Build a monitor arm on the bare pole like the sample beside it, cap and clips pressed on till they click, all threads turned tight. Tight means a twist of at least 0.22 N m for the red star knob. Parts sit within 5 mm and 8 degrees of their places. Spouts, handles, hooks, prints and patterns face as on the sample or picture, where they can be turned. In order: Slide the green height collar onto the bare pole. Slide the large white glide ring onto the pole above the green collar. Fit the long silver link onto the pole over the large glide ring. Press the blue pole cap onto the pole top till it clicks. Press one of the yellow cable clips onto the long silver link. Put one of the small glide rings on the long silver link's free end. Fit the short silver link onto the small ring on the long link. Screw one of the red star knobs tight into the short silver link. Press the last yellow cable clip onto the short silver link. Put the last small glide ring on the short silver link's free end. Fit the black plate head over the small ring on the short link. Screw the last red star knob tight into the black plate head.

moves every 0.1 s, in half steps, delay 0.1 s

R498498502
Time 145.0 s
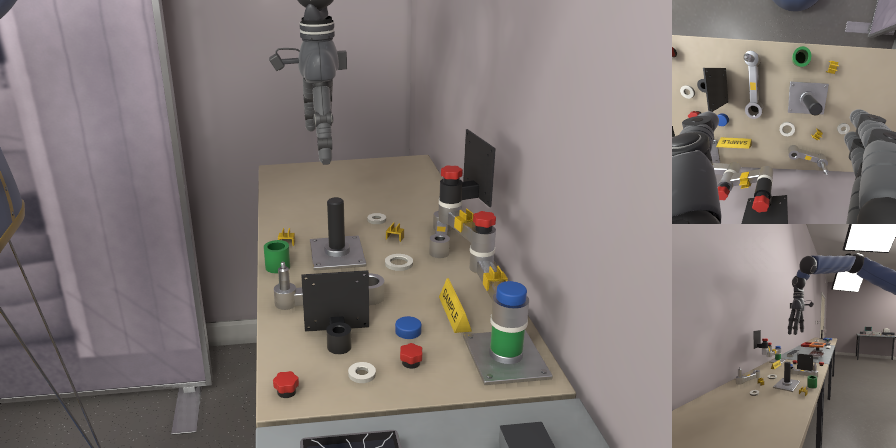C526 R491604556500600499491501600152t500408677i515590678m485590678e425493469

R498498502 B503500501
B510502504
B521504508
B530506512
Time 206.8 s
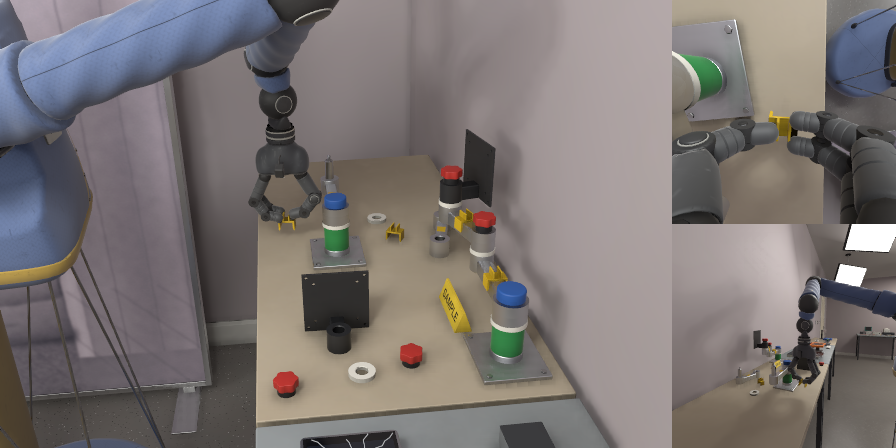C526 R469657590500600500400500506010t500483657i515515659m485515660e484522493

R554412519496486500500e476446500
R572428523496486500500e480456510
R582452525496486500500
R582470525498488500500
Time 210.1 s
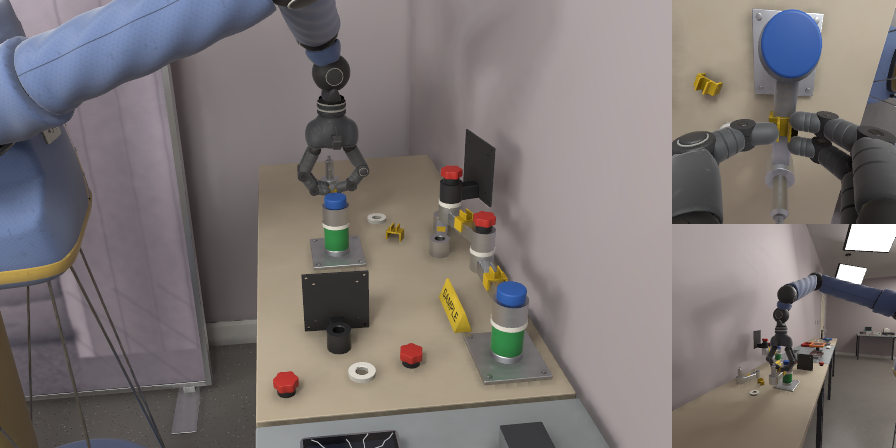C526 R494651597497600501400497491010t500483657i515515659m485515659e484521496

Rt500498500i500502500m500502500
Rt500496500i500503500m500504500
Rt500496500i500504500m500504500
Rt500492502i500508501m500509501
Rt500492503i500509502m500509501
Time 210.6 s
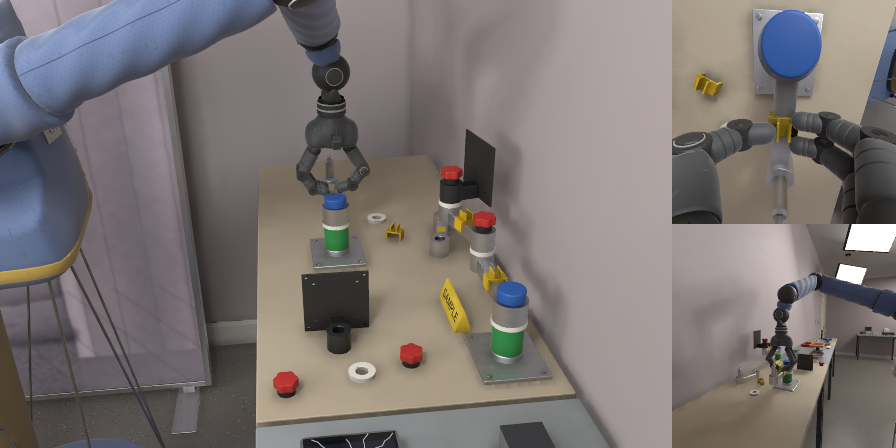C526 R494651597497600501400498491016t500480656i515518658m485518659e484521496

R498496500t500492503i500509502m500509501
R498484500t500493503i500507502m500507501
R498466498i500503501m500501500e492484490
R498446486t500501500i500498500m500498500e484468478
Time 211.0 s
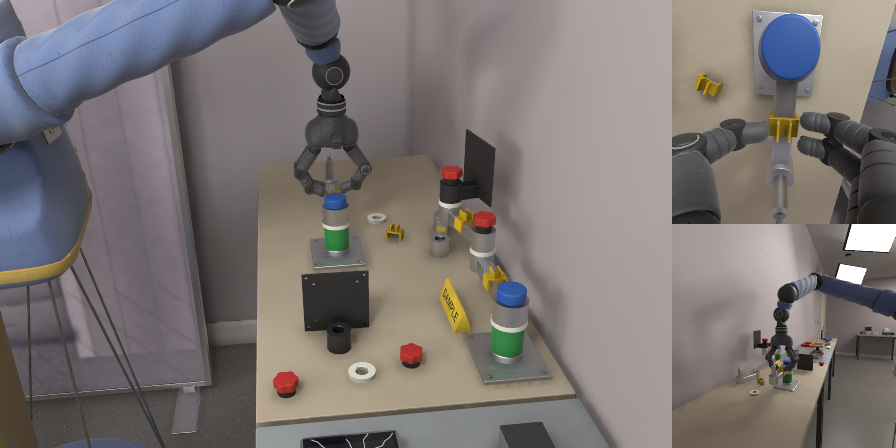C526 R494649597497600501400497491035t500471659i515528660m485528660e483519495

R498436470500498500500t500498499i500502500m500502500e479462462
R501450444500492500500t500497499i500504500m500505500e479472440
R507470420500488500500m500505500e481486422
R509490404500484500500e481496412
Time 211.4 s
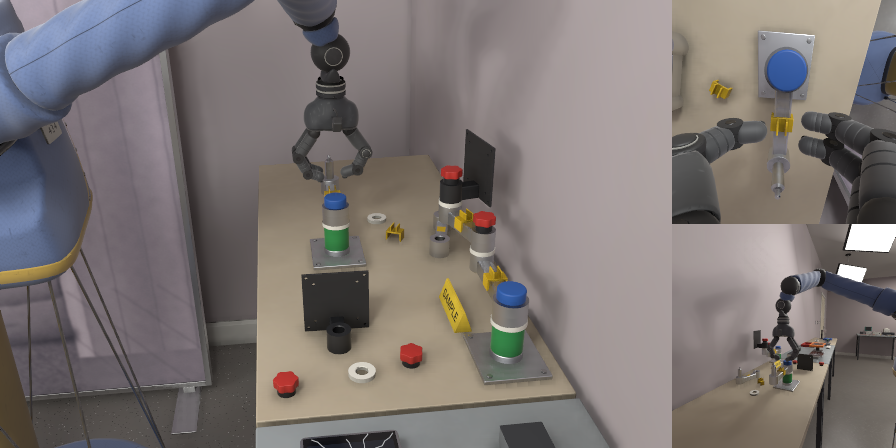C526 R494638588498600502401498487039t500468659i515530660m485530660e479513483

R509500400500480500500e479500410
R507504398498476500500e477502412
R508502398498476498500e473504412
R508504396498476498500e469504408
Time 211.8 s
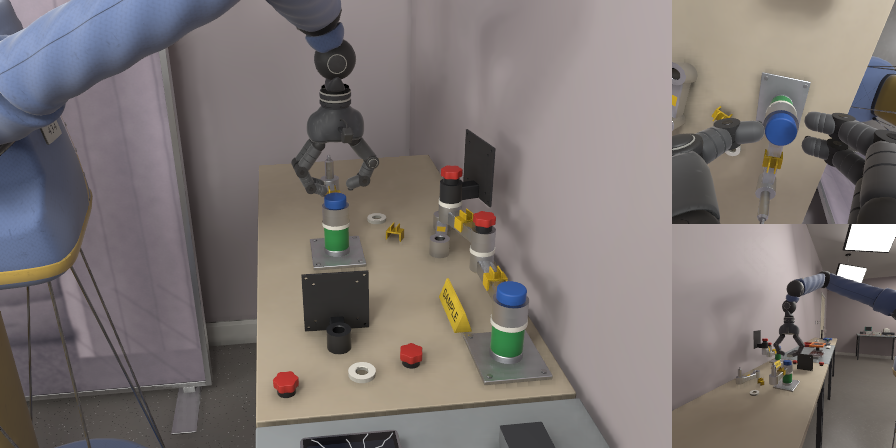C526 R497638566497600502404498472042t500467659i515531660m485531660e473512464

R510504396498476498500e467506410
R510502396498476500500e465508413
R510504398498478500500e465512417
R508504398498478498500e461514415
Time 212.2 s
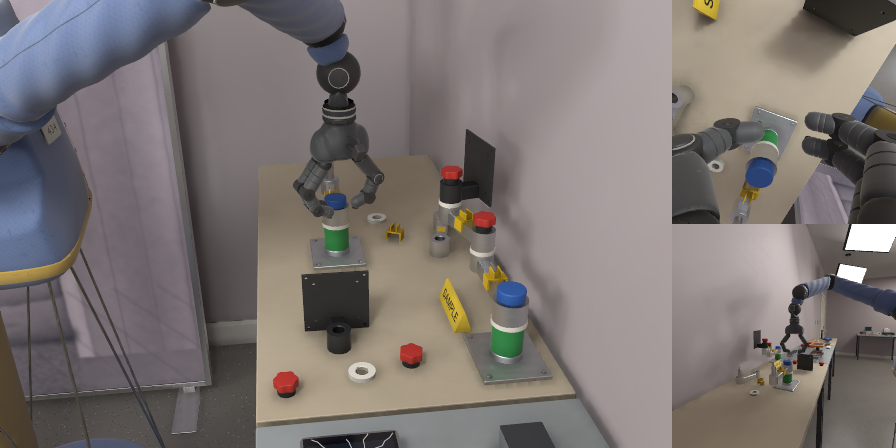C526 R499640544498600501410499456042t500467659i515531660m485532660e465514445

R508504396498476498500e459516417
R508504396498476498500e455516419
R510502398498476498500e453518421
R510502398498476498500e453520425
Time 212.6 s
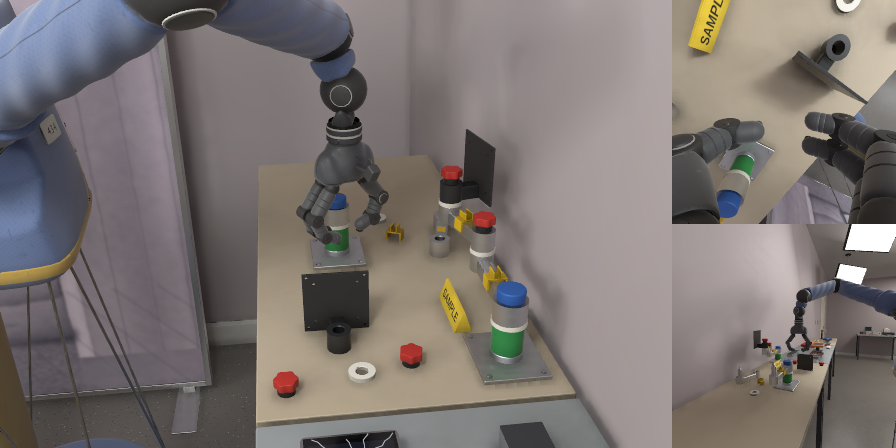C526 R501641522499600501419500441042t500467658i515531660m485532660e456517427

R510502396498478500500e451522425
R510504396498478500500e451524429
R510506398498476498500e451528433
R507516400498476498500e457550431
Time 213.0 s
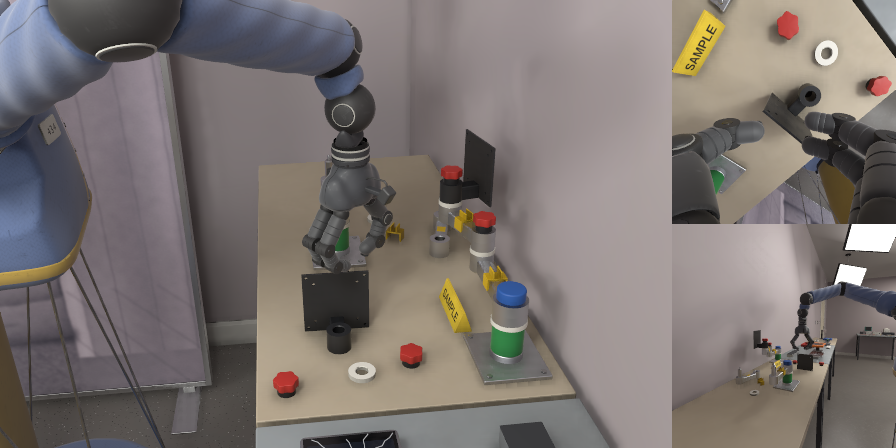C526 R503642502499600501429500429042t500467658i515531660m485532660e447520415

R507530404498478498500e463570431
R507552414496480498500
R507570432496482498500
R503580458498488498500
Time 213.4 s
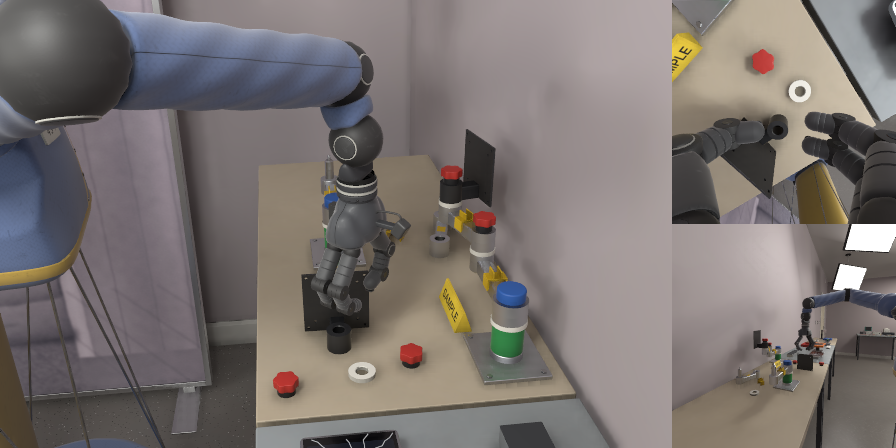C526 R506651480500600501443500418042t500467658i515531660m485532660e439534400

R500582478498494498500
R498564490
R498544498e508544492
R496520502e502536490
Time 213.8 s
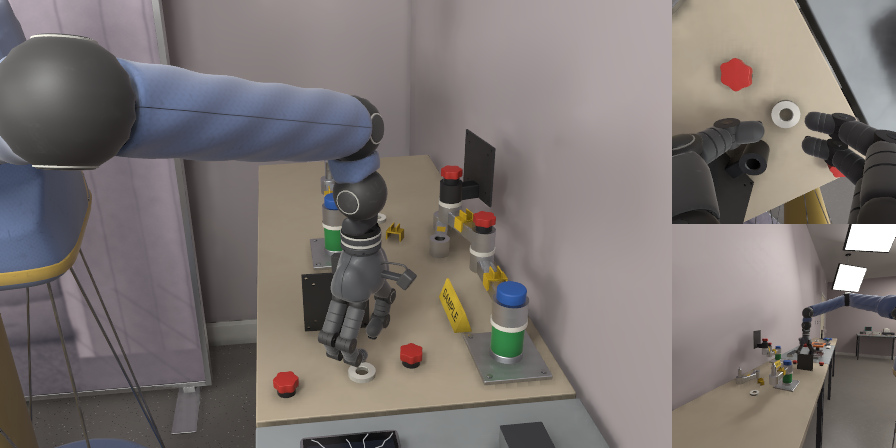C526 R506667475500600500447500415042t500467658i515531660m485532660e440542399

hold
hold
R498496502500500500500
R498498502
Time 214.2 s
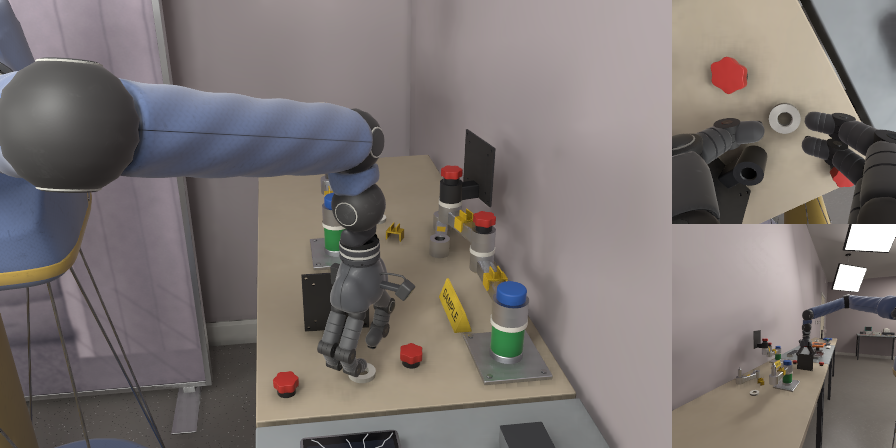C526 R506668475500600500447500415042t500467658i515531660m485532660e440544398

R498508502
R496520504e504526496
R496530504e506542494
R496532502
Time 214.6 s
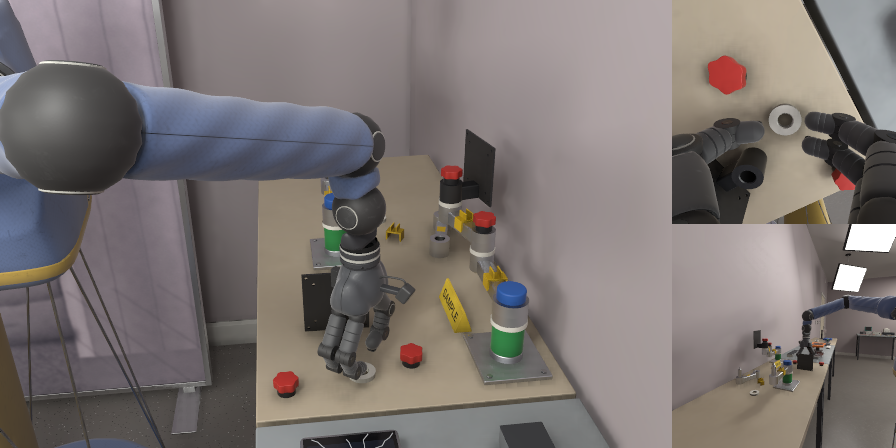C526 R506672475500600500447500415042t500467658i515531660m485532660e441548398

R498526502
R498516502t500507500i500496500m500496500
Ri500495500m500495500
Ri500495500m500495500
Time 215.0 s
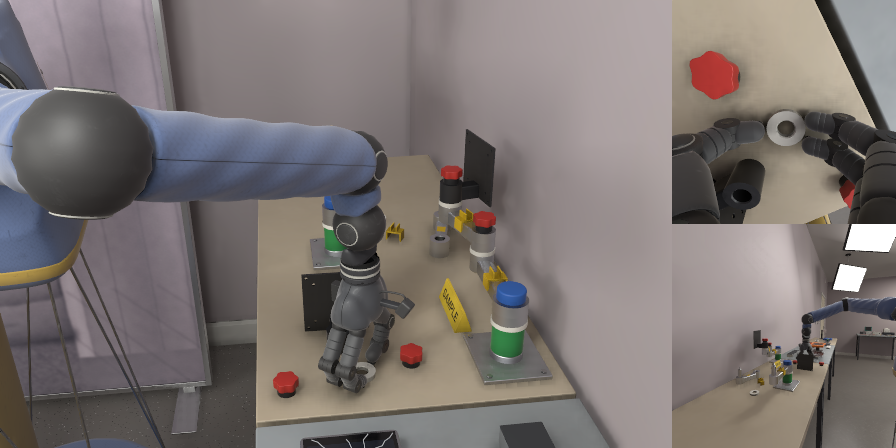C526 R506677475500600500447500415037t500470659i515530660m485530660e442551398

Rt500499500i500499500m500500499
Rt500501499i500498499m500498499
Rt500505497i500495497m500496498
R498498502t500508496i500494497m500494498
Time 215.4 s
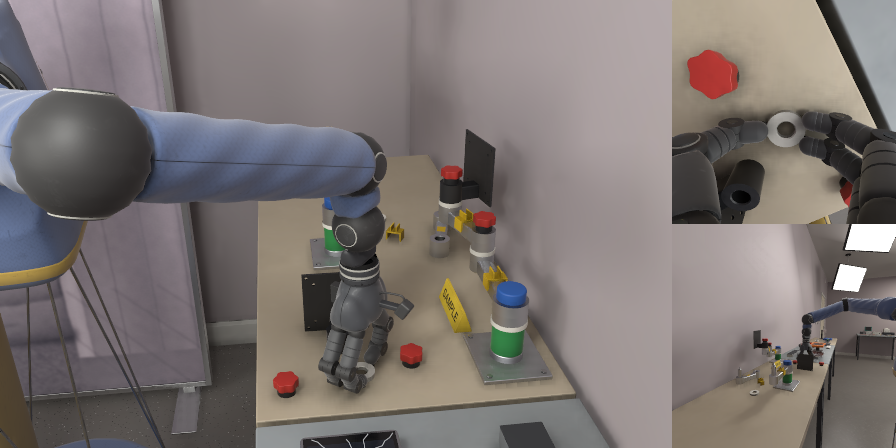C526 R506677475500600500447500415034t500471659i515528660m485528660e442551398

hold
Ri500493498m500493498
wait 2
R498490502
R498480502
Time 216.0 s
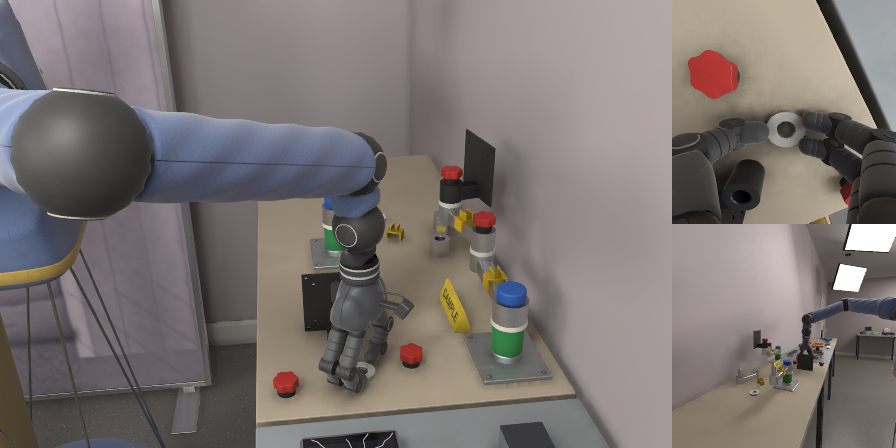C526 R506677475500600500447500415033t500472658i515528660m485528660e442551398

R498460502
R496442504
R496420512
R496406526e496462506
